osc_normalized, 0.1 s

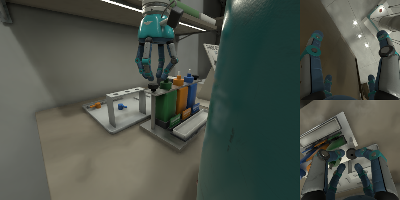R 272 -359 174, 0 0 -100, 100 8 0, 33, tips 0 -23 123, 23 0 123, 0 23 123, -23 0 123. L 359 397 278, 0 0 -100, 0 -100 0, 126, tips 0 73 123, 73 0 123, 0 -73 123, -73 0 123. Base. Head -60 20. Camera 123 -80 223, 47 -81 -35, -86 -51 0

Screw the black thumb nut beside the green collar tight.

[0.003, 0.004, -0.045, 0.005, 0.003, 0.328, 0.48, 0.000, 0.000, 0.000, 0.000, 0.000, 0.000, 0.000, 0.000, 0.000, 0.000, 0.000, 0.000, 0.000, 0.000, 0.000, 0.000, 0.000, 0.000, -1.00, 0.000, 0.000, 0.000, 0.000, 0.000, 0.000, 0.000, 0.000, 0.000, 0.000, 0.000, 0.000, 0.000, 0.000, 0.000, 0.000, 0.000]
